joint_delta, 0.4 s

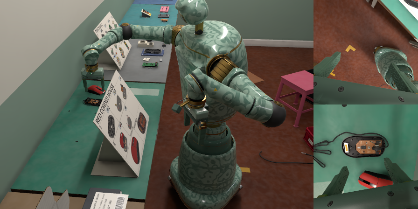R joints 105 38 -99 79 -118 100 -60, 601 -243 67, 0 0 -100, 94 -33 0, 81. L joints 143 97 -106 126 160 -147 91, 339 441 197, 0 0 -100, 0 -100 0, 110. Torso joints 227. Base. Camera 776 1270 903, -28 -80 -53, -94 34 -1

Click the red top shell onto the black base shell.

R533571450522536473087503 L500500500500500499501500 B500500500
